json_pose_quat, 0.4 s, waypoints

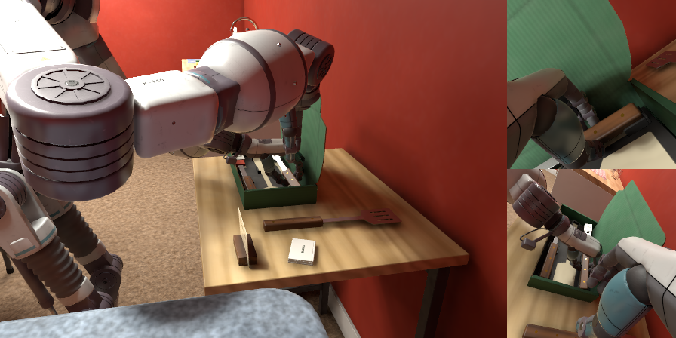R 602 -205 202, 1 1 -100, 27 96 1, 51, tips 22 22 153, 30 93 155, 6 93 154. L 665 -11 39, 50 3 -86, -86 4 -50, 22, tips 22 -32 153, 30 -75 154, 6 -74 154. Base. Camera 367 -1022 502, 16 91 -38, 98 -18 -1
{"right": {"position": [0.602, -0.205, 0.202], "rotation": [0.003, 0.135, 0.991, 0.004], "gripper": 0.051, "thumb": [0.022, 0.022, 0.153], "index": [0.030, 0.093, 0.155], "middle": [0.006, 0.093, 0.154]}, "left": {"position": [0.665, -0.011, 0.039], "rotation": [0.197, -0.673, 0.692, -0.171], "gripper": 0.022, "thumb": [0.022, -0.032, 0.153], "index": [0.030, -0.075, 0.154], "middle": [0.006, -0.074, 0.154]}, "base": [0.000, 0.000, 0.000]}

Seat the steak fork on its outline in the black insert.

{"right": {"thumb": [0.022, 0.021, 0.153]}, "left": {"position": [0.667, -0.010, 0.033], "rotation": [0.132, -0.687, 0.703, -0.128], "gripper": 0.007, "thumb": [0.023, -0.064, 0.142], "index": [0.030, -0.056, 0.147], "middle": [0.006, -0.061, 0.149]}}
